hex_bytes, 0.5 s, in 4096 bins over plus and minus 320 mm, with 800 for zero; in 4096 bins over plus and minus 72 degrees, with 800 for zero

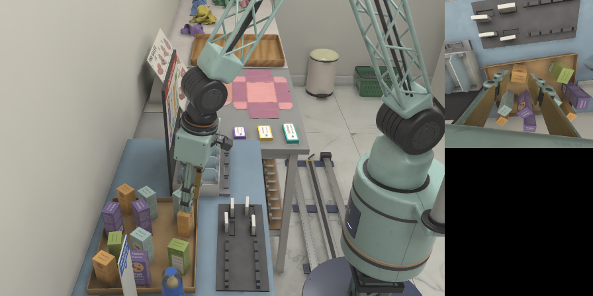R -85 779 899, -13 99 5, -27 1 -96, 51. Camera 914, 0 56 83, 100 0 0

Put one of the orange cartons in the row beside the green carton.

810801866800800800B59
